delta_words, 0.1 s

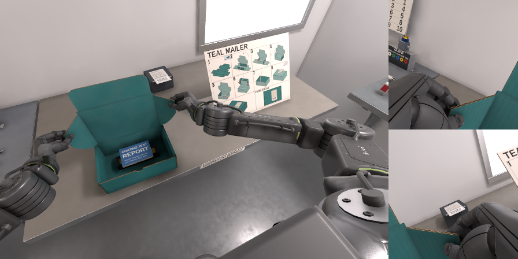R -78 398 453, -85 48 21, 19 -8 98, 0, tips 14 39 101, 19 48 105, 4 49 105, -11 50 102, -24 47 92. L -349 397 317, 30 46 84, 92 10 -38, 0, tips 14 -37 102, 19 -47 105, 4 -46 104, -10 -46 102, -23 -46 92. Base. Camera 581, 0 76 66, 100 0 0

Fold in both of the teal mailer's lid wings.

R left 6 up 1 near 11 tipaway 1 cw 5 tipleft 1t503523486i497482491m500492496r501495499l500499500 L right 3 away 1 tipaway 0 open 1t503475485i497517491m500508496r500503499l500500500 B500500500
